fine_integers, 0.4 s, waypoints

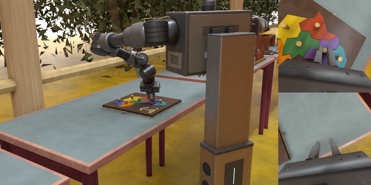R 528 -319 137, 52 12 -85, 24 -97 1, 32. L 457 87 49, 40 -32 -86, -63 -78 0, 16. Base. Camera -1115 872 558, 88 -39 -26, -41 -91 -2
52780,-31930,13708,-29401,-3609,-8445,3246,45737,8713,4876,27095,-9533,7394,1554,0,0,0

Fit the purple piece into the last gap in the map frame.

52789,-31927,13705,-29403,-3610,-8446,3246,45719,8682,4462,27087,-9512,7422,32,-1,0,-8
